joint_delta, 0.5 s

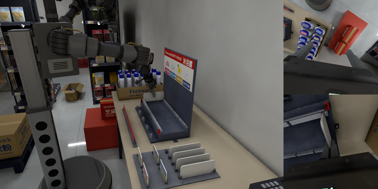R joints 78 12 -97 72 -72 -25 160, 624 -127 96, 29 -6 -96, 21 98 0, 3. L joints -39 142 51 103 -78 36 145, 493 343 449, 0 0 -100, 0 100 0, 110. Torso joints 792. Base. Camera 25 -1207 607, 39 84 -38, 90 -43 -1

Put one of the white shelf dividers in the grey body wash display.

R496494480482525507490513 L498501499497501500499500 B500500500
